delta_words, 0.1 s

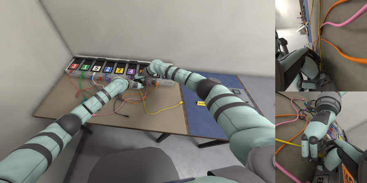R 13 552 466, -5 100 8, -99 -6 14, 4, tips 14 28 90, 20 50 92, 6 38 52. L 14 550 448, 8 69 72, -99 0 11, 4, tips 15 -28 90, 15 -53 91, 5 -36 62. Base. Head -9 46. Camera 1331, 2 82 58, 100 -2 0

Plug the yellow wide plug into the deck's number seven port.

R away 1 tipaway 0 close 4t502512495i499488493m500500500 L right 0 close 4t500498498i500505498m500500499 B500500500
